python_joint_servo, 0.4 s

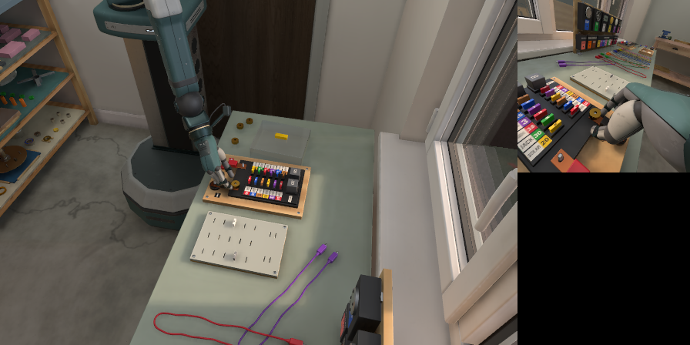R joints -41 63 99 -28 41, 506 431 745, -7 46 -88, 99 16 0, 14, tips 16 29 124, 15 72 126, 6 43 74. Torso joints 645. Base. Camera 1184 658 1533, -67 -14 -73, -20 98 -1
arm.servo_j([-0.713, 1.104, 1.727, -0.481, 0.721])
arm.gripper.move(0.014)
arm.move_thumb(0.016, 0.029, 0.124)
arm.move_index(0.015, 0.072, 0.126)
arm.move_middle(0.006, 0.043, 0.074)
torso.move(0.645)
base.move(0.000, 0.000, 0.000)

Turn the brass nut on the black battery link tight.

arm.servo_j([-0.729, 1.159, 1.562, -0.369, 0.724])
arm.gripper.move(0.012)
arm.move_thumb(0.015, 0.027, 0.125)
arm.move_index(0.015, 0.066, 0.126)
arm.move_middle(0.006, 0.043, 0.073)
base.move(0.000, 0.000, 0.001)
